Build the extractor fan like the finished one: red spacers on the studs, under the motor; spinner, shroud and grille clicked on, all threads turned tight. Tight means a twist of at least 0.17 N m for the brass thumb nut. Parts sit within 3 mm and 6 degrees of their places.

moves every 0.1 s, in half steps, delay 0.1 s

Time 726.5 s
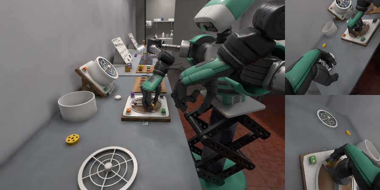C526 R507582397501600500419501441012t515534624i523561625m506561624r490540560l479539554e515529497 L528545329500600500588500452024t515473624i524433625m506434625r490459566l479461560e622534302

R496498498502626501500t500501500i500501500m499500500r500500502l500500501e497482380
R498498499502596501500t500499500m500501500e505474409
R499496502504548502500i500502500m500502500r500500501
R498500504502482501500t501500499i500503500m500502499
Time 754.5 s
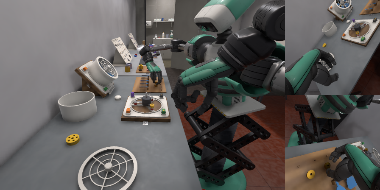C526 R519587480500600500559500419027t515526624i524568625m506568625r490540566l479539560e564535551 L528545329500600500588500452024t515473624i524433625m506434625r490459566l479461560e622534302

R500520500t500504500i500496500m500496500
Rt500504500i500496500
Rt500504500i500496500m500496500
Rt500504500i500496500m500496500
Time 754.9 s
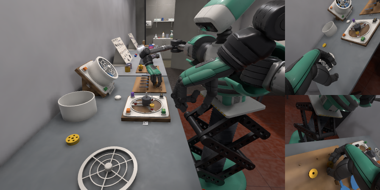C526 R519590480500600500560500420020t515530624i524564625m506564625r490540566l479539560e564536551 L528545329500600500588500452024t515473624i524433625m506434625r490459566l479461560e622534302

Ri500499500m500499500
Rt501509497i499496498m500497498r500500498l500500498
Rt502515495i499493498m500494497r500500497
R500498500t501515495i499493498l501500497
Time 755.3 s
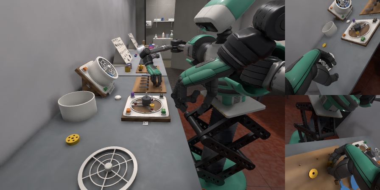C526 R519590480500600500560500420015t515532624i524563625m506562624r490540565l479539559e564536551 L528545329500600500588500452024t515473624i524433625m506434625r490459566l479461560e622534302

R500490500i499492498m500493498r500500497
R500480500i498491498r500500497l501501497
R500474500t502513496i498491497m500492497
R500472500r500500497l500500498
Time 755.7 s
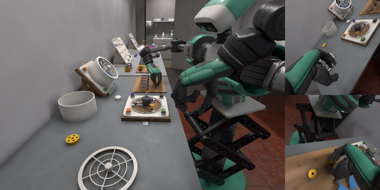C526 R519587481500600500559500420013t514533623i524562625m506562625r490540561l479540555e564536551 L528545329500600500588500452024t515473624i524433625m506434625r490459566l479461560e622534302

R500470500l500500498
R500470500t503514496i499493498r500501497l500500498
R500480500
Rm499494498l500501498
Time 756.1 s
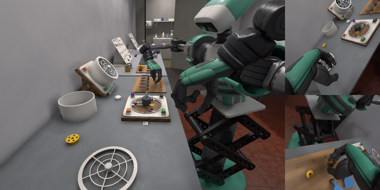C526 R518582481500600500559501420013t515533624i524562625m506561624r491541558l479540553e564535551 L528545329500600500588500452024t515473624i524433625m506434625r490459566l479461560e622534302

Ri498492497r499501499
hold
R499498497
R495488485t502514495r500501499l500501499e484492496
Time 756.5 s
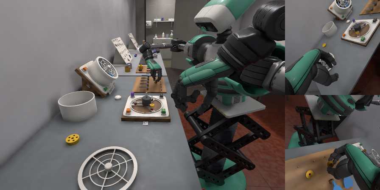C526 R518581480500600500559500420013t515533624i524562625m505561625r490542557l479541551e564535551 L528545329500600500588500452024t515473624i524433625m506434625r490459566l479461560e622534302

R486476466e468484489
R472476441
R463486418
R455492404
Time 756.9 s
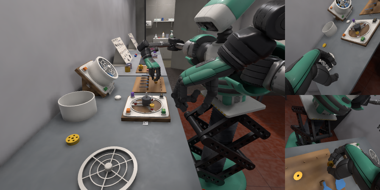C526 R514577472500600501560501420013t515533624i524562625m505561625r490542556l478542551e557532548 L528545329500600500588500452024t515473624i524433625m506434625r490459566l479461560e622534302

R455492399
R455490399498500499500e416484435
R455490399e421484429
R455490399e428482423
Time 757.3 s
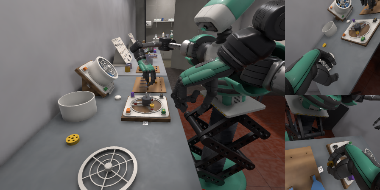C526 R505576451501600501560500420013t515534624i524562625m505561625r490542556l478542551e538530536 L528545329500600500588500452024t515473624i524433625m506434625r490459566l479461560e622534302

R455490399
R452490400499500502500
R454490401
R454490401e453494403
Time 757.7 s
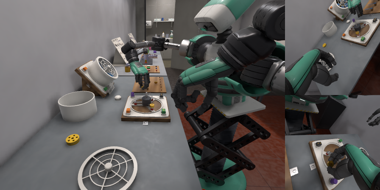C526 R495574430501600501560500420013t515534624i524562625m505561625r490542556l478542551e524527519 L528545329500600500588500452024t515473624i524433625m506434625r490459566l479461560e622534302

R457492405e463492405
R465504423e474498420
R475516446
R485524474t501513495r500501500
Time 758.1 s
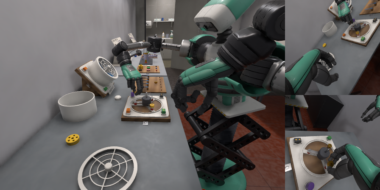C526 R487574413501600501560500420013t515534624i524562625m505561625r490542556l478542551e516526500 L528545329500600500588500452024t515473624i524433625m506434625r490459566l479461560e622534302

R495526491
R500518500
R499508502499498502500
hold
